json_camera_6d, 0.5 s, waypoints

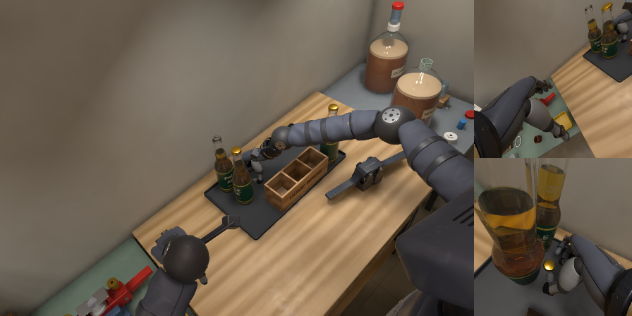R 38 73 1156, -8 87 50, -71 -40 58, 27, tips 16 18 108, 16 76 108, 6 44 74, -10 40 66, -21 39 60. L -107 224 747, 13 66 74, 61 54 -59, 96, tips 15 12 123, 21 -106 124, 4 -106 125, -13 -107 122, -28 -104 102. Camera 944, -13 -66 -74
{"right": {"position": [0.038, 0.073, 1.156], "rotation": [-0.698, 0.306, -0.647, -0.711, -0.397, 0.580], "gripper": 0.027, "thumb": [0.016, 0.018, 0.108], "index": [0.016, 0.076, 0.108], "middle": [0.006, 0.044, 0.074], "ring": [-0.010, 0.040, 0.066], "little": [-0.021, 0.039, 0.060]}, "left": {"position": [-0.107, 0.224, 0.747], "rotation": [0.785, -0.524, 0.330, 0.605, 0.537, -0.588], "gripper": 0.096, "thumb": [0.015, 0.012, 0.123], "index": [0.021, -0.106, 0.124], "middle": [0.004, -0.106, 0.125], "ring": [-0.013, -0.107, 0.122], "little": [-0.028, -0.104, 0.102]}}

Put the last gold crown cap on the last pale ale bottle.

{"right": {"position": [0.031, 0.075, 1.160], "rotation": [-0.661, 0.351, -0.663, -0.744, -0.423, 0.518], "gripper": 0.025, "thumb": [0.016, 0.019, 0.107], "index": [0.016, 0.075, 0.108], "middle": [0.006, 0.044, 0.074], "ring": [-0.010, 0.041, 0.066], "little": [-0.021, 0.039, 0.060]}, "left": {"position": [-0.106, 0.223, 0.747], "rotation": [0.786, -0.524, 0.329, 0.605, 0.537, -0.588], "gripper": 0.096, "thumb": [0.015, 0.012, 0.123], "index": [0.021, -0.106, 0.124], "middle": [0.004, -0.106, 0.125], "ring": [-0.013, -0.107, 0.122], "little": [-0.028, -0.104, 0.102]}}
